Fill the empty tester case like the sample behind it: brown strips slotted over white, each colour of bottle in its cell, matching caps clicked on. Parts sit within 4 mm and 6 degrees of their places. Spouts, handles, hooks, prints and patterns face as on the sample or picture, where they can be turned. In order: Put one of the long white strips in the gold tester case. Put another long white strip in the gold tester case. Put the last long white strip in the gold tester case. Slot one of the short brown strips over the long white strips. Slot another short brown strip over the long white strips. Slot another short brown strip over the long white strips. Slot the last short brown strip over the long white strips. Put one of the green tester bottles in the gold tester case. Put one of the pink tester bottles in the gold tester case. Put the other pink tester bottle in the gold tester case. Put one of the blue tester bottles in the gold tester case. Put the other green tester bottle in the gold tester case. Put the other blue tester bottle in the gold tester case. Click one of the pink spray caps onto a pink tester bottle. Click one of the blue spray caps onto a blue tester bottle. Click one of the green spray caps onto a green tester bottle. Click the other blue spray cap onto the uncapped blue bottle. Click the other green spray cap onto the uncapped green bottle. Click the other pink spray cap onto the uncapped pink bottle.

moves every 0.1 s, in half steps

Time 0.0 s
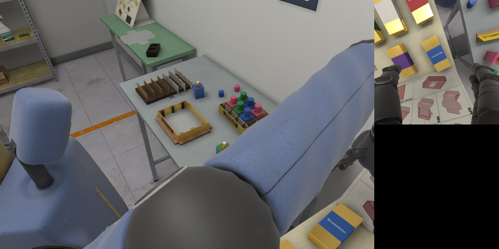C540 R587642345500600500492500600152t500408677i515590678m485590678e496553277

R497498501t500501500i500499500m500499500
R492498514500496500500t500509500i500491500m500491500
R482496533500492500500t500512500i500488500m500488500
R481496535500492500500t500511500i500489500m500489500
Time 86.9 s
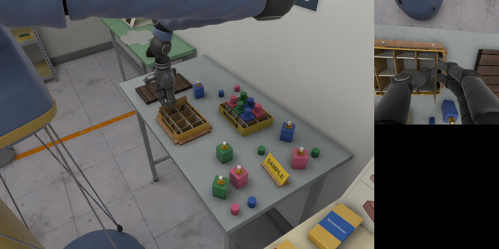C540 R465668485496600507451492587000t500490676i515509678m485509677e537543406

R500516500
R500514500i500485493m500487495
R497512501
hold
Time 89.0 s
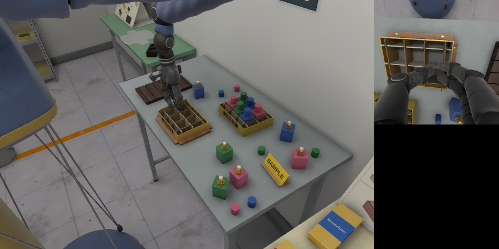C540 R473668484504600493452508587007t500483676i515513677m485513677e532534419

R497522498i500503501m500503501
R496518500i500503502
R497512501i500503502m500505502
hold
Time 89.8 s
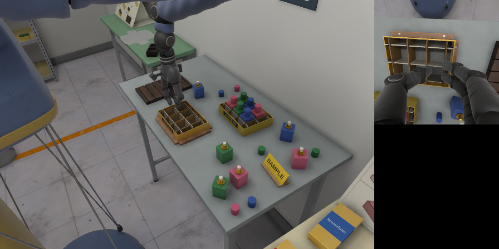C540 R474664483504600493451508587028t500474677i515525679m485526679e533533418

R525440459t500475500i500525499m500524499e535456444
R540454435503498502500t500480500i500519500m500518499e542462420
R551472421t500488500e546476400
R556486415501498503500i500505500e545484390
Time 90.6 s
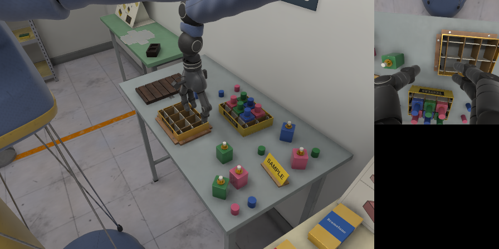C540 R498656449502600498449503586073t500451677i515547679m485547678e549522375

R557498413501498503500e517494374
R557498413503498504500e510490371
R557500413e504492372
R556502419502500501500e498498380
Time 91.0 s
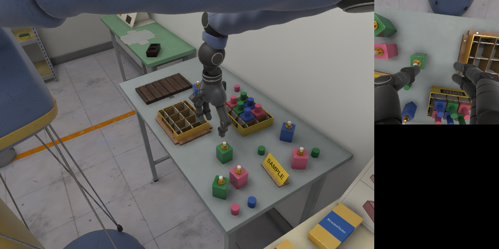C540 R511656430500600500448500585073t500451677i515547678m485547678e552520347

R549506429502500501500e494498396
R534510446503498499500
R521512466
R509508484
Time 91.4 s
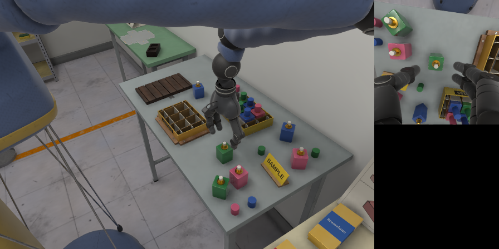C540 R518659419499600502447498585073t500451677i515547678m485547678e550520330

hold
hold
hold
R496514500500504500500t500504500i500496500m500496500
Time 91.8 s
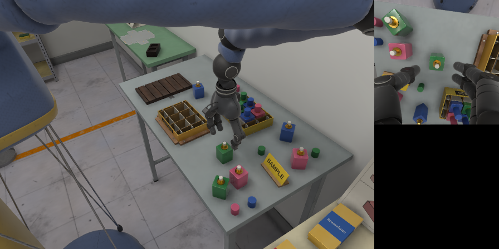C540 R518659419499600502447498585073t500451677i515547678m485547678e550520329

R496530500500508500500t500505500i500495500m500495500
R496536500500508500500t500505500m500495500
R496532503500506500500t500505500i500495500m500495500
R496528500t500505500i500495500m500495500
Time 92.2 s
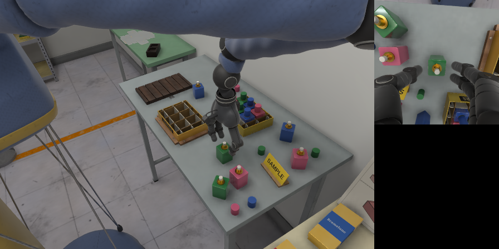C540 R518668419499600501452498588062t500457677i515542679m485542678e550525331

R497520501t500505500i500494500m500495500
R497514501t500505500i500494500m500495500e500506504
R496512500t500505500i500494500m500495500
Rt500506500i500494500m500495500
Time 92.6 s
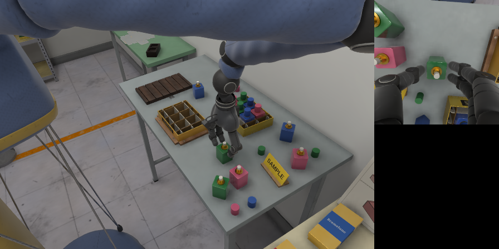C540 R518671419499600501452498588050t500463677i515535679m485536678e550527333

Rt500506500i500494500m500495500
Rt500506500i500494500m500495500
Rt500506500i500494500m500495500
Rt500501500i500499500m500495500
Rt500506498i500495498m500496499
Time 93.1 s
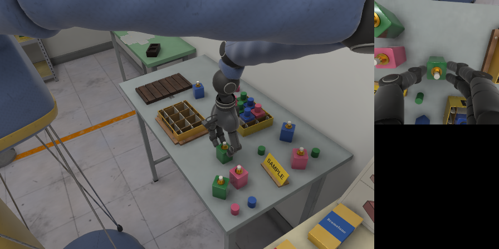C540 R518671419499600502452498588041t500467677i515531679m485532679e550527333

R498494499t500511496i500491497m500493498
R497478501t500516495i500487496m500490497
R496456503i500488497
R491432511m500489497
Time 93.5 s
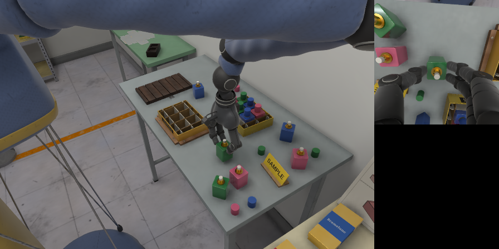C540 R518667419499600502452498588040t500468677i515530678m485531678e550525331

R485418524e504458505
R473422540
R464436558
R455458573
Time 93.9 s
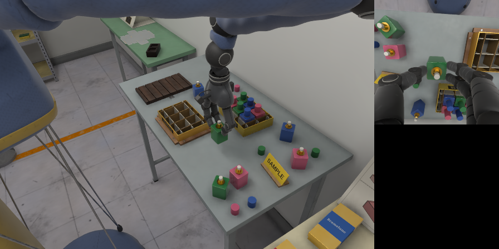C540 R513651427499600502452498588039t500468677i515530678m485531678e551517338

R451474585e505494594
R448488586e501498601
R445494586e496504603
R444496585e490510600
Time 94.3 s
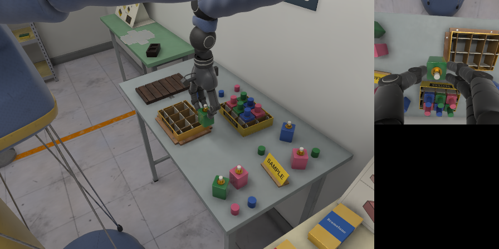C540 R502648447499600501452499588039t500468677i515530678m485531678e551517362

R446496585e488508596
R446498585e483508596
R446498585502498501500e478512593
R447496587e475510591
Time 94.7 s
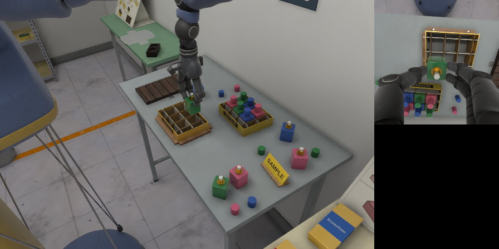C540 R491648466499600501451498587039t500468677i515530678m485531678e547518385

R447508583e471520589
R451516576e473522579
R459524562
R473530540
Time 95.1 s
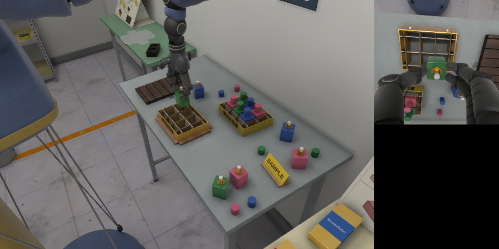C540 R481653483499600501451498587039t500468677i515530678m485531678e541523404

R487528520
R493516505
hold
hold
